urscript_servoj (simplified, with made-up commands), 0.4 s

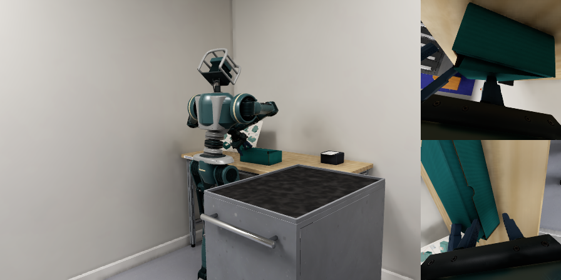R joints 88 -10 -120 110 -133 82 38, 334 83 88, 55 5 -83, -83 -8 -56, 50. L joints 46 57 -71 105 -71 35 -59, 437 110 112, 19 -81 -56, 97 22 0, 0. Torso joints 496. Base. Camera -1395 -1621 533, 63 76 -14, 76 -64 -3
right: servoj([1.5355, -0.1756, -2.0932, 1.9258, -2.3131, 1.4393, 0.6573])
right: rq_move(138)
left: servoj([0.8012, 1.0001, -1.2366, 1.8396, -1.2321, 0.6114, -1.0249])
left: rq_move(255)
set_torso([0.496])
set_base([0.000, 0.000, 0.0000])

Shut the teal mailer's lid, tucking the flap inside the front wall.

right: servoj([1.6083, -0.0961, -1.9808, 2.0187, -2.1643, 1.4521, 0.5834])
left: servoj([0.7511, 1.0184, -1.2577, 1.8781, -1.2633, 0.5583, -1.0338])
set_base([0.000, 0.000, 0.0001])
